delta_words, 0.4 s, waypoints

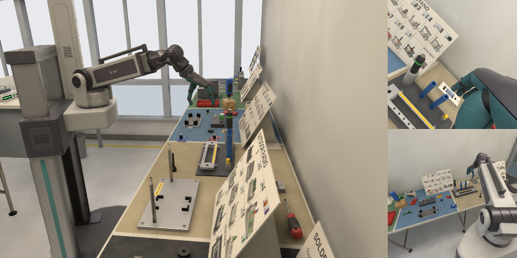R 26 308 1199, 0 100 0, 100 0 4, 78, tips 15 1 122, 21 94 122, 4 94 123, -12 94 120, -28 94 102. Base. Camera 587, -1 34 94, 100 3 0

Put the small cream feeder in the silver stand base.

R left 1 up 1 away 1 tipaway 0 close 1t500500500i500499500m500500500r500500500l500500500 B538587428
